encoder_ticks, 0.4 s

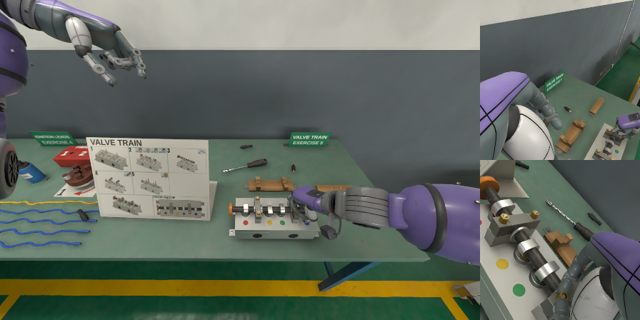R joints 82 71 -99 131 32 -45 55, 376 -181 108, 3 2 -100, 89 45 3, 0, tips 17 36 106, 19 56 107, 7 45 63, -11 43 56. L joints 90 41 -20 73 102 -111 13, 462 224 488, -41 -49 -77, -77 64 0, 25, tips 15 -19 125, 15 -75 125, 6 -43 74, -10 -40 66. Torso joints 514. Base. Head 0 42. Camera 116 0 576, 74 0 -67, 0 -100 0
2975,2858,922,3540,2410,1534,2673,0,17,36,106,19,56,107,7,45,63,-11,43,56,3074,2511,1822,2874,3211,790,2194,25,15,-19,125,15,-75,125,6,-43,74,-10,-40,66,514,0,0,2048,2047,2530

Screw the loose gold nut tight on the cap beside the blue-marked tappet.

2867,2703,1015,3593,2266,1036,3174,0,19,44,102,21,47,103,7,45,63,-10,42,56,3075,2511,1823,2875,3212,789,2195,25,15,-19,125,15,-75,125,6,-43,75,-10,-40,66,514,0,0,2048,2047,2529
